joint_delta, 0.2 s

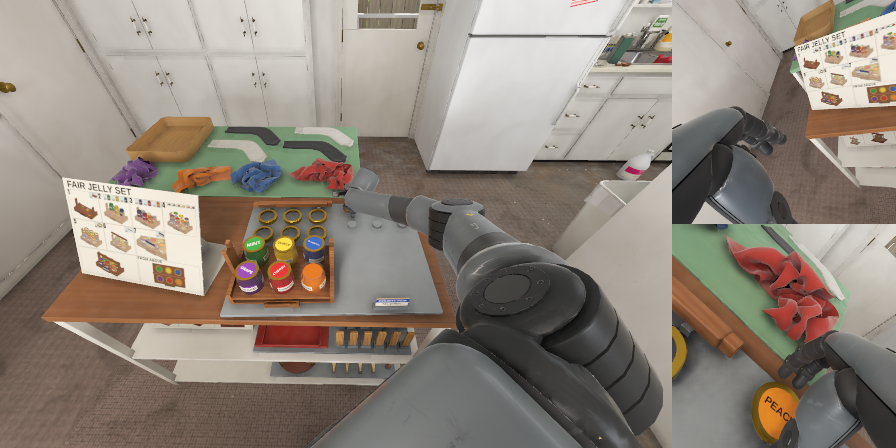R joints 39 52 -56 51 42 -35 54, 684 -508 34, 2 -2 -100, 89 -45 3, 73, tips 16 2 124, 28 92 125, 6 91 124, -13 40 66. L joints -3 65 43 133 77 -103 25, 416 421 445, 0 0 -100, -100 0 0, 96, tips 17 13 122, 29 -106 123, 6 -107 125, -18 -107 121. Torso joints 737. Base. Head -35 46. Camera 116 -46 693, 57 -40 -72, -57 -82 0

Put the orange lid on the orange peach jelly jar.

R500501500501499500501494t500504500i499494500m500496500r500500500 B500500500 E500500
